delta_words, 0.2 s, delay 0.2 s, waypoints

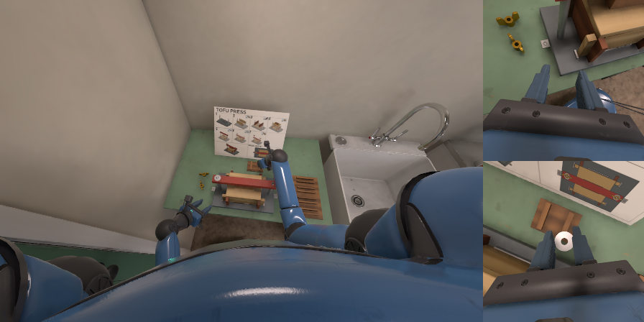R 119 788 475, -19 90 40, 90 0 43, 30. L -176 763 228, 37 70 60, 85 1 -53, 44. Base. Camera 870, 0 85 53, 100 0 0

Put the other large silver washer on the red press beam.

R right 15 up 79 near 60 tipaway 0 close 30 L up 1 tipnear 1 B500500500
